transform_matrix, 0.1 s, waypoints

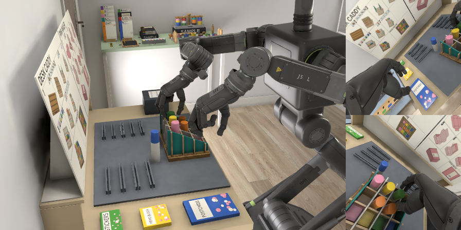R 491 -6 138, 4 0 -100, 100 0 4, 38, tips 15 21 124, 24 74 125, 6 73 125, -10 41 63, -22 41 56. L 451 339 240, 0 0 -100, -97 26 0, 36, tips 15 -21 125, 24 -72 125, 7 -72 126, -10 -40 66, -22 -39 59. Base. Camera 693 1106 676, -17 -88 -44, -98 19 -2
right matrix: -0.003 0.999 0.035 0.491 1.000 0.003 -0.001 -0.006 -0.001 0.035 -0.999 0.138; gripper: 0.038; thumb: 0.015 0.021 0.124; index: 0.024 0.074 0.125; middle: 0.006 0.073 0.125; ring: -0.010 0.041 0.063; little: -0.022 0.041 0.056
left matrix: -0.255 -0.967 -0.002 0.451 -0.967 0.255 0.000 0.339 0.001 0.002 -1.000 0.240; gripper: 0.036; thumb: 0.015 -0.021 0.125; index: 0.024 -0.072 0.125; middle: 0.007 -0.072 0.126; ring: -0.010 -0.040 0.066; little: -0.022 -0.039 0.059
base: 0.000 0.000 0.000

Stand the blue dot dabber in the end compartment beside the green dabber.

right matrix: -0.004 0.999 0.034 0.491 1.000 0.004 0.001 -0.006 0.001 0.034 -0.999 0.140; gripper: 0.039; middle: 0.006 0.074 0.126; ring: -0.010 0.040 0.065; little: -0.021 0.039 0.058
left matrix: -0.255 -0.967 -0.002 0.452 -0.967 0.255 0.000 0.337 0.001 0.002 -1.000 0.239; gripper: 0.038; thumb: 0.015 -0.020 0.125; index: 0.024 -0.074 0.125; middle: 0.007 -0.074 0.126
